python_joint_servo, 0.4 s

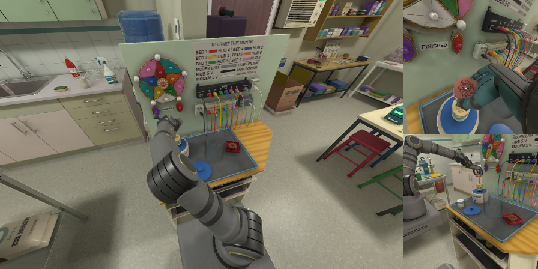R joints -59 41 -57 91 3 26 90, 627 103 252, 46 27 -85, 51 -86 0, 32, tips 13 9 104, 13 69 105, 6 38 53. Torso joints 570. Base. Head -18 44. Camera 18 134 766, 68 -22 -69, -31 -95 0
arm.servo_j([-1.036, 0.720, -0.994, 1.589, 0.054, 0.455, 1.573])
arm.gripper.move(0.032)
arm.move_thumb(0.013, 0.009, 0.104)
arm.move_index(0.013, 0.069, 0.105)
arm.move_middle(0.006, 0.038, 0.053)
torso.move(0.570)
base.move(0.000, 0.000, 0.000)
head.move(-0.315, 0.768)

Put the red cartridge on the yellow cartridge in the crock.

arm.servo_j([-1.012, 0.833, -0.945, 1.637, 0.094, 0.329, 1.621])
arm.gripper.move(0.017)
arm.move_thumb(0.014, 0.020, 0.104)
arm.move_index(0.014, 0.058, 0.105)
head.move(-0.313, 0.768)
